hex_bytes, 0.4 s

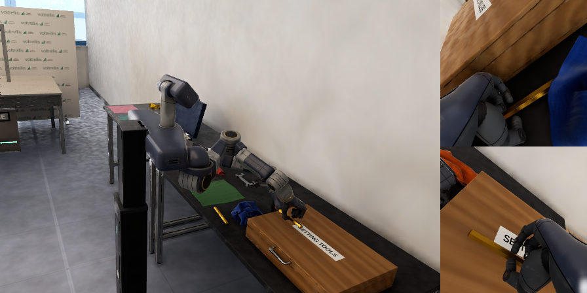R 367 797 1297, 0 100 0, 91 0 41, 2, tips 19 34 107, 20 57 108, 6 45 63, -10 43 56, -22 41 51. L 361 949 1542, 0 100 0, -49 0 87, 13, tips 17 -27 107, 17 -67 108, 6 -43 75, -10 -40 66, -22 -39 60. Base. Camera 1799, 3 35 94, 100 -8 0

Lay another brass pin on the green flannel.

800800800800800800FF2800800800800800800800800800800800800800800800800800800800800800F398007BD7FF80A87A80E800800800800800800800800800800800800
